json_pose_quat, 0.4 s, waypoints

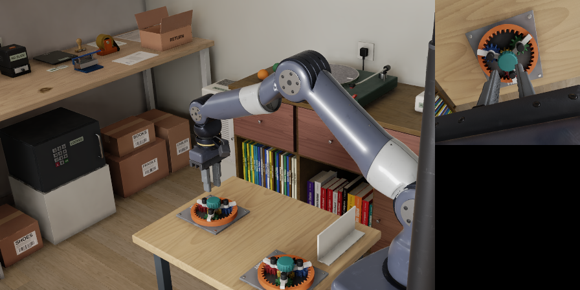R 645 167 900, 0 0 -100, -27 96 0, 27. Base. Camera -570 825 1670, 79 -44 -43, -52 -85 -7
{"arm": {"position": [0.645, 0.167, 0.900], "rotation": [0.001, 0.138, -0.990, -0.001], "gripper": 0.027}, "base": [0.000, 0.000, 0.000]}

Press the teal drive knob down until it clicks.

{"arm": {"position": [0.621, 0.160, 0.962], "rotation": [0.001, 0.138, -0.990, 0.000], "gripper": 0.060}}
